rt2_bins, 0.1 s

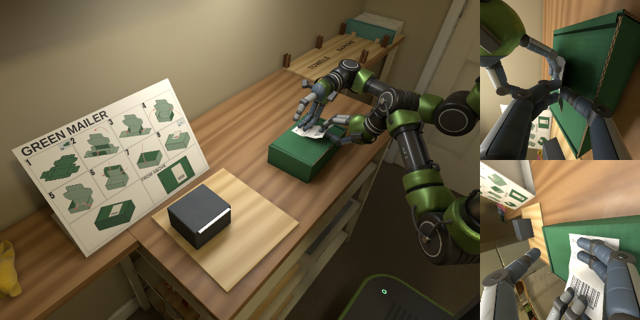R 606 -18 114, 9 76 -64, -3 -64 -76, 55, tips 0 -39 145, 12 34 146, -12 34 146. L 526 -39 109, 88 5 -47, -47 -3 -88, 0, tips 0 7 144, 12 -5 147, -12 -6 146. Base. Camera 191 731 720, 49 -55 -68, -74 -67 1

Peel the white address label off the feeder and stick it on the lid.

0 128 128 128 128 128 128 122 128 128 128 128 130 128 128 129 128 129 128 129 128 128 128 255 128 129 128 128 127 128 128 127 128 128 128 128
